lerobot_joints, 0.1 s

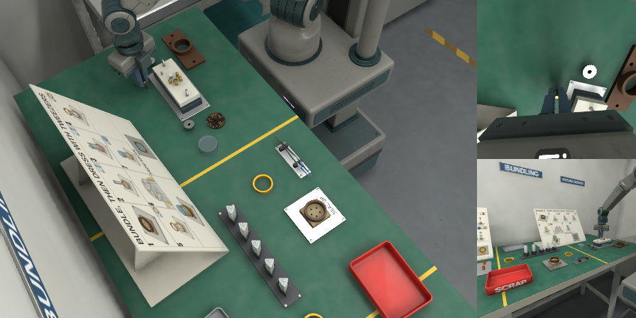R joints -23 21 -37 112 15 52 50, 498 -62 29, 0 -1 -100, -95 -31 0, 7. Torso joints 345. Camera 697 757 980, -25 -44 -86, -83 56 -5
{"j1.pos": -22.9, "j2.pos": 20.8, "j3.pos": -37.1, "j4.pos": 112.4, "j5.pos": 15.5, "j6.pos": 51.7, "j7.pos": 49.9, "grip.pos": 6, "t1.pos": 345.3}

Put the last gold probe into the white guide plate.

{"j1.pos": -23.0, "j2.pos": 20.7, "j3.pos": -37.2, "j4.pos": 112.3, "j5.pos": 15.4, "j6.pos": 51.9, "j7.pos": 50.0, "grip.pos": 6, "t1.pos": 345.4}
